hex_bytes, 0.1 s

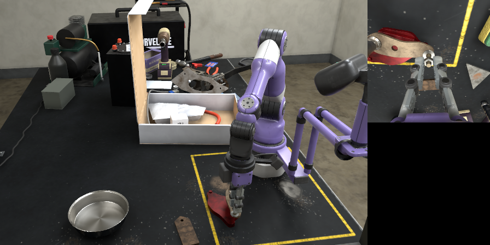R 125 582 654, 0 100 0, 24 0 -97, 13. Camera 658, 0 48 88, 100 0 0

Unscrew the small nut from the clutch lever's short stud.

8017FF80C801800A6FA81
